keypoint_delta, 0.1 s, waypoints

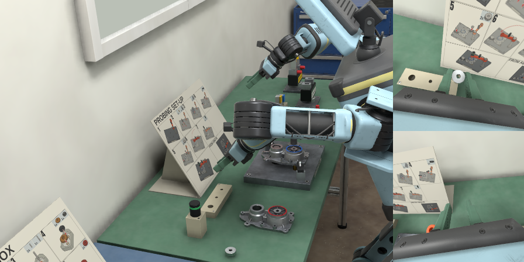R 155 674 1913, -73 67 14, 20 1 98, 33. L 11 804 1504, -68 68 26, 36 0 93, 29. Base. Camera 902, -3 41 91, 100 8 0

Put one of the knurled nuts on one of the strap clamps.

R498502503500498505502498505 L513496510505501503508502528 B500500500
